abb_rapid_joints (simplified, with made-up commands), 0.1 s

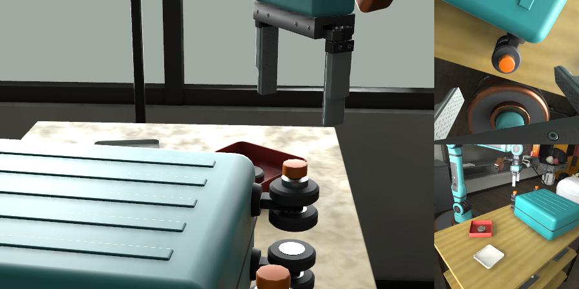R joints -15 -4 99 0 85 169, 599 141 246, 0 0 -100, 43 -90 0, 110. Camera 717 856 463, -4 -94 -35, -100 5 0
MoveAbsJ [-14.8,-4.0,99.2,-0.2,84.7,169.3], v10, fine, tool0;
g_MoveTo 109.7;

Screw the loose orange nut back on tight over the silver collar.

Stop;
